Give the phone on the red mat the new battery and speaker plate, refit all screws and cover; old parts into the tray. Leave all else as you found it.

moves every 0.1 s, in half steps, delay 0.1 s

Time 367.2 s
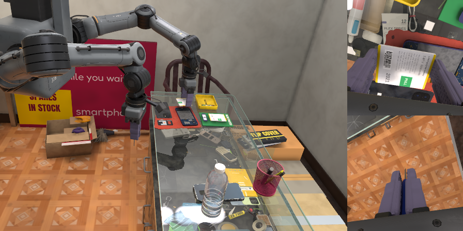C530 R479655477500600500483500401009e432566425 L531678599500600500523500403078e472588638

L479500560500490500500 B502496476
L478500558500492500500 B501496476
L476500559501492502500 B501496476
L476500559501490502500 B501496476
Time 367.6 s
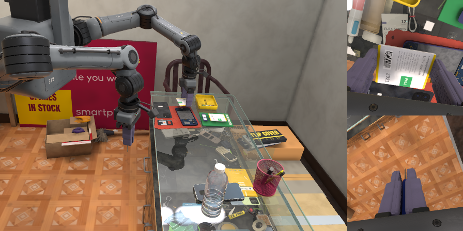C530 R474655468500600500476500403009e423566420 L531678599500600500523500403078e474588641

L480500557500490500500 B501496475
L480500557500490500500 B502496476
L478500558500490500500 B502497477
L480498557500490500500 B501497477
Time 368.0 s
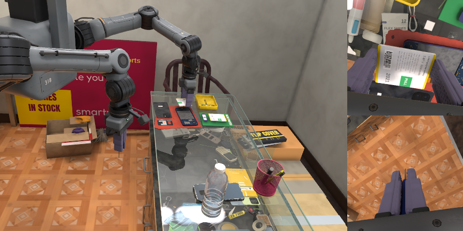C530 R468655459500600500469500405009e414566415 L531679599500600500523500403078e476590642

L479498556500492500500 B501496477
L478500554500492500500e468502541 B501496477
L478500551500492500500e469502538 B501497478
L481500552500490500500 B502497479
